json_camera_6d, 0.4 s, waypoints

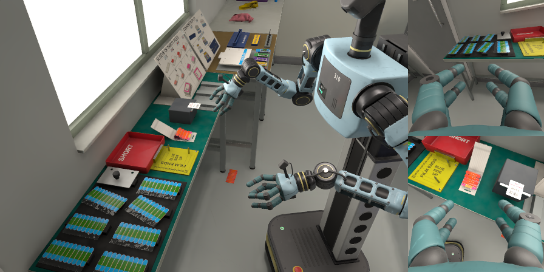R 57 -138 1400, -63 66 41, -17 -63 76, 75, tips 19 -46 131, 19 46 131, -19 46 131, -19 -46 131. L 154 181 975, -94 28 18, 3 -45 89, 40, tips 19 28 131, 19 -28 131, -19 -28 131, -19 28 131. Base. Camera 1675, -3 -80 -60
{"right": {"position": [0.057, -0.138, 1.400], "rotation": [-0.761, -0.407, -0.505, -0.166, -0.631, 0.758], "gripper": 0.075, "thumb": [0.019, -0.046, 0.131], "index": [0.019, 0.046, 0.131], "middle": [-0.019, 0.046, 0.131], "ring": [-0.019, -0.046, 0.131]}, "left": {"position": [0.154, 0.181, 0.975], "rotation": [-0.332, -0.845, -0.419, 0.030, -0.454, 0.891], "gripper": 0.040, "thumb": [0.019, 0.028, 0.131], "index": [0.019, -0.028, 0.131], "middle": [-0.019, -0.028, 0.131], "ring": [-0.019, 0.028, 0.131]}, "base": [0.000, 0.000, 0.000]}

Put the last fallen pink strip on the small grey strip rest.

{"right": {"position": [0.212, -0.144, 1.486], "rotation": [-0.727, -0.050, -0.685, -0.576, -0.498, 0.648], "gripper": 0.076, "thumb": [0.019, -0.046, 0.131], "index": [0.019, 0.046, 0.131], "middle": [-0.019, 0.046, 0.131], "ring": [-0.019, -0.046, 0.131]}, "left": {"position": [0.154, 0.181, 0.975], "rotation": [-0.333, -0.845, -0.418, 0.030, -0.453, 0.891], "gripper": 0.040, "thumb": [0.019, 0.029, 0.131], "index": [0.019, -0.028, 0.131], "middle": [-0.019, -0.028, 0.131], "ring": [-0.019, 0.028, 0.131]}, "base": [0.000, 0.000, 0.000]}
